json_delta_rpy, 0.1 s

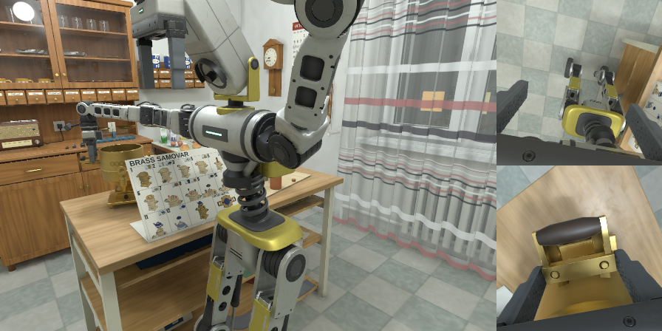R 259 -741 222, 1 0 -100, -32 -95 0, 76. L 307 148 528, 0 0 -100, 0 -100 0, 110. Base. Camera 524 643 524, -61 -75 -27, -77 63 -1

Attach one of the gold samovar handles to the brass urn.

{"right": {"position": {"x": 0.1, "y": 0.1, "z": -0.6}, "grip": 0.59}}
